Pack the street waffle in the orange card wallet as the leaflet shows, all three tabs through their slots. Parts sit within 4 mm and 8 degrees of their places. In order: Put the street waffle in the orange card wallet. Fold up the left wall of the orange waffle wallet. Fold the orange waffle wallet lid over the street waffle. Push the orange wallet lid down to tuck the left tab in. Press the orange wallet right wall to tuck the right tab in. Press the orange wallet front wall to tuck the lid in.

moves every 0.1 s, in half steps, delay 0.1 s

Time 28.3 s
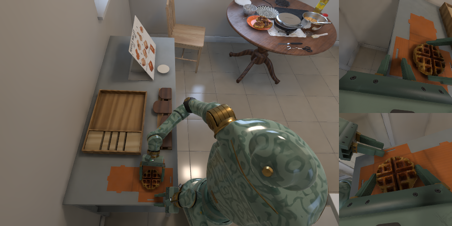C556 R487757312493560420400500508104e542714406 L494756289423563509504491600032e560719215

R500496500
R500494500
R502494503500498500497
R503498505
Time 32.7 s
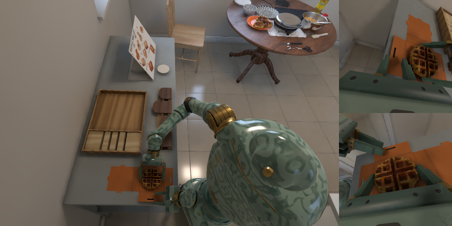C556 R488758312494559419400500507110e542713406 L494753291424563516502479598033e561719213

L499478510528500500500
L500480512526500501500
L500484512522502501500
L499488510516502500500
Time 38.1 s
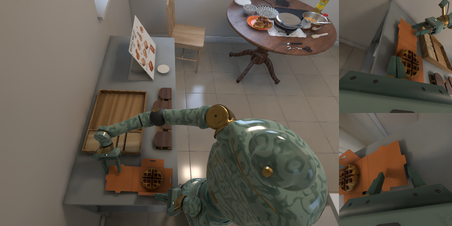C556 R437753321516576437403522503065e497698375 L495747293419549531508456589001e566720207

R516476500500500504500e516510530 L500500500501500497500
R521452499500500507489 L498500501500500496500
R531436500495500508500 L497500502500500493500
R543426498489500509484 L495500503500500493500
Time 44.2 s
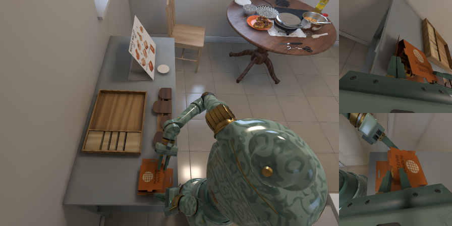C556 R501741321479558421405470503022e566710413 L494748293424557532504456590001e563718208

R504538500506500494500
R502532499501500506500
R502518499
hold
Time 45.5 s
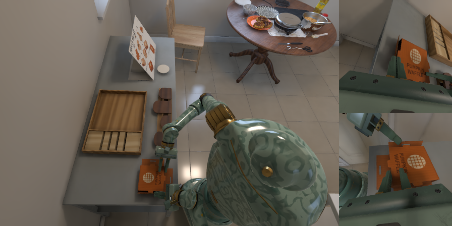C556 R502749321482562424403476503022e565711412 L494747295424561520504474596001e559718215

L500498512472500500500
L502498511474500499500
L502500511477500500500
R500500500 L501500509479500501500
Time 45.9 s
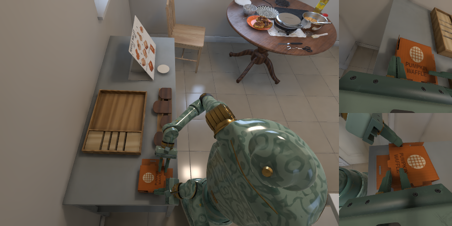C556 R502749321482562424403476503022e565711411 L494747297424564509504491600001e556719221

L501500506484500500500
L501500506488500500500
L502500503493500500500
L501500502
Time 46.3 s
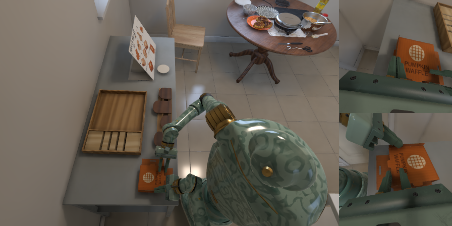C556 R502749321482562424403476503023e565711411 L494747299423564501503503600001e555719228

hold
hold
R505490513503500498504
R511482533508502493500
R511484561514502485497e505456532
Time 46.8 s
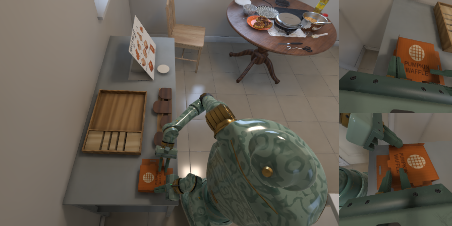C556 R502748322482563424403476503025e565710412 L494747299423564501503503600001e555719228

R505492581520502479482
R498510585523504477500 L500500500499500498500
R492528580523504477494 L498498501500500496500
R492538561518502480500 L497496499500502493500
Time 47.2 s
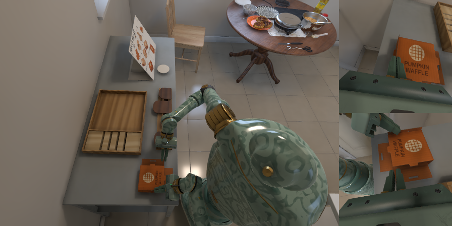C556 R503747338490574433401489503006e564700419 L494747299423564501503503600001e555719228

R495542538512502486500 L496492500499502491500
R498540515 L496490500500500488500
R499532503503500498500 L496490500500500488500
R502518499 L496490500500500488500
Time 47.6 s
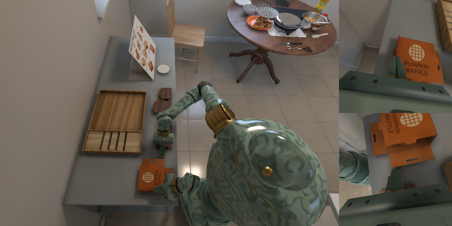C556 R502756346497580441400500504000e560697421 L493745299428569501504503600001e554718229

L495490499500500488500
R500500500 L495492499500500488500
L497492499499500491500
L498494501
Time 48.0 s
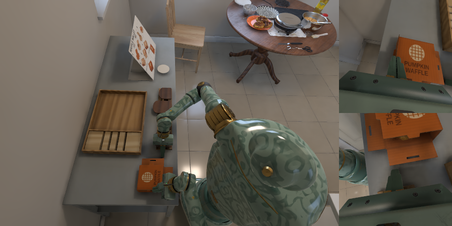C556 R502758346498581441400500504000e559697421 L492743299434575501505503600001e553717231

R501498497 L497496499501500497500
R500498488
R499494479498500501500
R499484479496500500500
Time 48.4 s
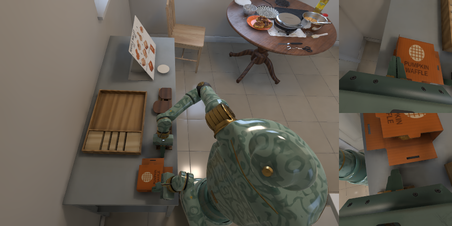C556 R502758345498581441400500504000e559698420 L491743299436577501505502600001e552717231

R500474484491500501500
R497468483484500500500
R496468477477500500500
R493472469471500501500
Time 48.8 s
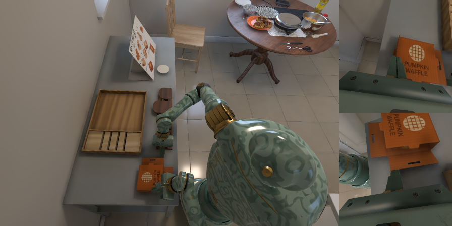C556 R501753341498577436400500504000e559699420 L491743298436577501505503600001e552717231

R494476464468500501500
R497484467472500500500
R499490471478500502500
R500496477
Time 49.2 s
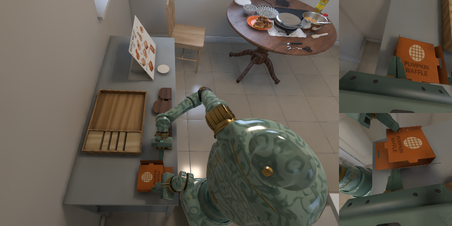C556 R500748335497562421400500504000e561704417 L491743298436577501505502600001e552717231

R501498483496500500500
hold
hold
R509504507509500499500
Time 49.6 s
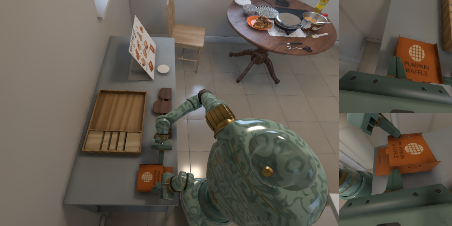C556 R500748331497557418400500504000e562707415 L491743298436577501505503600001e552717231

R517508513519500500500e503484512
R525510518523500500500 Le495496499
R530514519525500499500
R537522511518500499500
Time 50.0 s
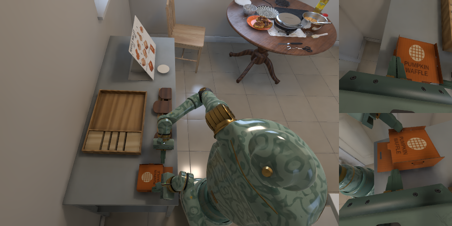C556 R504750334497567426400500504000e563702418 L491743299436577501505503600001e551716231

R543530502
R543530498503500501500
R536526494
R523516496
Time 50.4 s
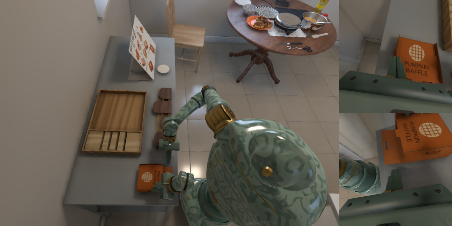C556 R511755335497572430400500504000e567702418 L491743299436577501505502600001e551716231

hold
hold
hold
R500498484
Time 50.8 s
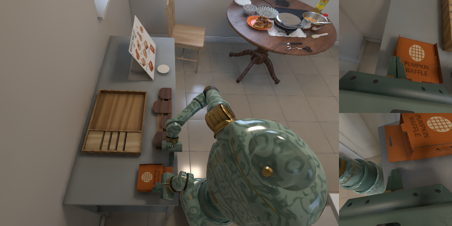C556 R514757334497572431400500504000e570702417 L491743299436577501505502600001e551716231

R500498469500502500500
R503494466499502498500
R504488472500502496500
R501478483499500491500
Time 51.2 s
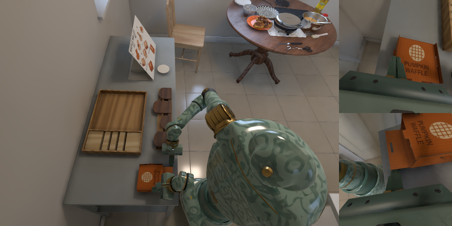C556 R514756328497572430400501505000e568705416 L491743299436577501505502600001e551716231

R498472492500500488500
R492470495500500484500
R486470497499500482500
R481472495498500480500
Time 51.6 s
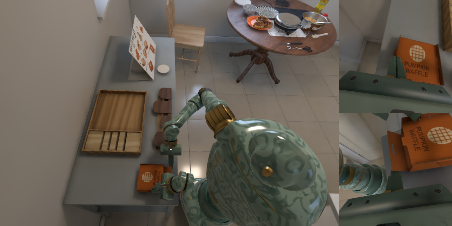C556 R513751327504572431401511505000e562705416 L491743298436577501505503600001e551716231

R477474493497500483500
R476478491499500487500e462508490
R475482494498500489500
R476490496499500494500
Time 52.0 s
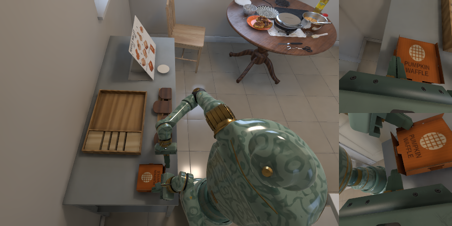C556 R509747326512570430403522505000e553705416 L491743298436577501505503600001e551716231

R478494499
R483498499
R487500498
R493500500
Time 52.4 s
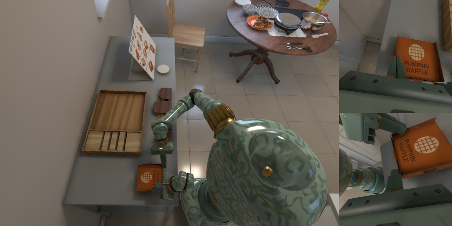C556 R504746326514570430403524505000e548705414 L491743298436577501504503600001e551716231

hold
R503498501
R509500499
R513500499
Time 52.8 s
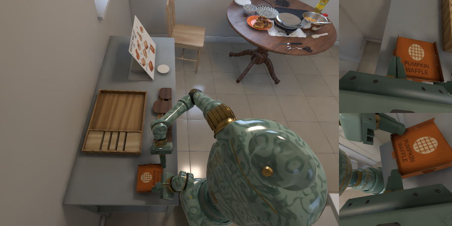C556 R504746326514570430403524505000e548705414 L491743298436577501504502600001e551716231

R516498500
R521494499
R524492497
R516496500
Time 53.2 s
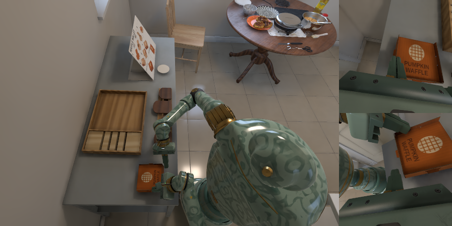C556 R508745325513570430403524505000e551705415 L491743299436577501505502600001e551716231

hold
L500500500499500498500
hold
hold
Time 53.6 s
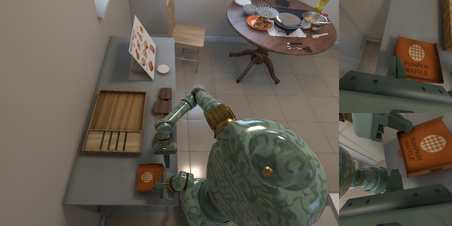C556 R509745325513570430403524505000e552704416 L491743299436577501505503600001e551716231

R500490512495500508510 L503502501499500503500
R500482523489502513513 L504504500500500504500
R501474532484502519500 L507504500500500507500
R498468539480502526520 L507506500499500510500
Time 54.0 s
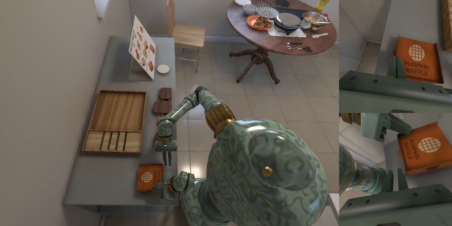C556 R509742330507566425401516505013e560703418 L492743298433575501504503600001e552717230

R495464543482502525500 L507510500500500512500
R497464542486502520526 L507510500501500513500
R497466537491500512500 L507510500501500513500
R495468531495500508527 L507508500500500512500
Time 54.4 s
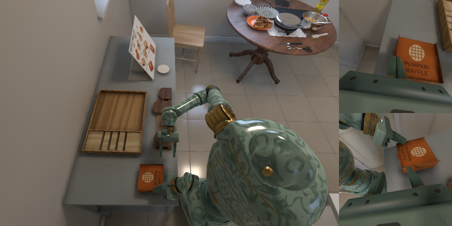C556 R508735338497559419400502505059e571701418 L493745299427568501504503600001e553718229

R494472525 L504506500500500507500
R495474522498500501525 L503504498499500505500
R495474522 L502502499
R496476521 L503502501500500500519
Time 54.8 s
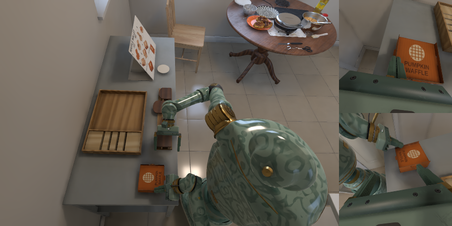C556 R507729344495557418400499505110e575698419 L494746299423564501504503600001e555719228

R498484513
hold
R500500500
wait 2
L500494500500500500512
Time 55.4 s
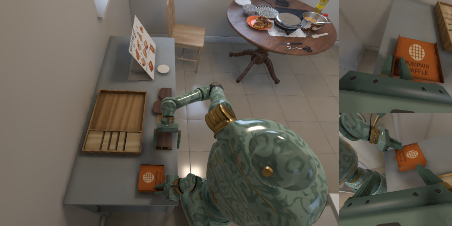C556 R506726346496557418400499505110e575697419 L494747299423564501504503600020e555719228

L508474498
L515452491501500502528
L509446476502500503500
L497446460504500507530
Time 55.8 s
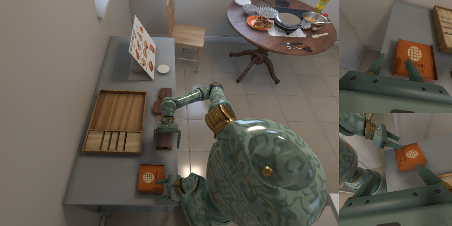C556 R506726346496557418400499505110e575697419 L496740297423564501504502600060e555719227

L490450452505500509500
L488454449505500509522
L488460453502500508500
L489466462502500508500
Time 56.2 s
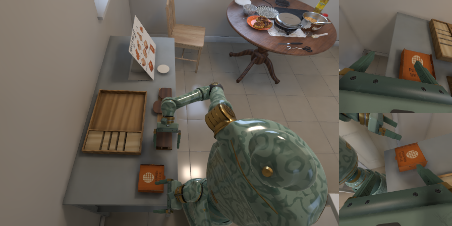C556 R506726346496557418400499505110e575697419 L494730287419559504504499600110e556717218

L495480480
L498492492
hold
hold
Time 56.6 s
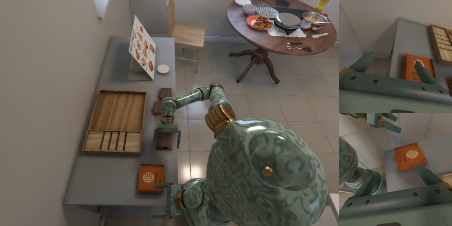C556 R506726346496557418400499505110e575697419 L493727283418557504504498600110e556715213

hold
hold
hold
hold
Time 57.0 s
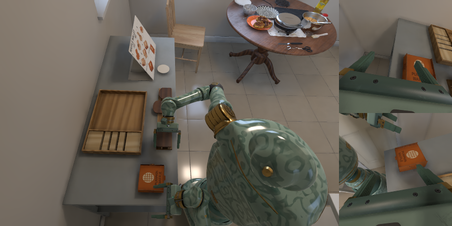C556 R506726346496557418400499505110e575697419 L493727283418557504504498600110e556715213

hold
hold
hold
hold
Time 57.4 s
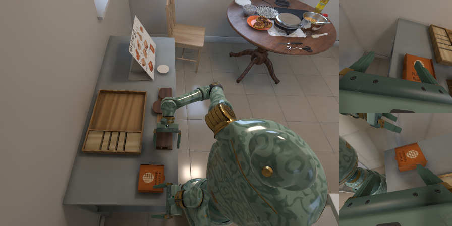C556 R506726346496557418400499505110e575697419 L493727283418557504504498600110e556715213

done
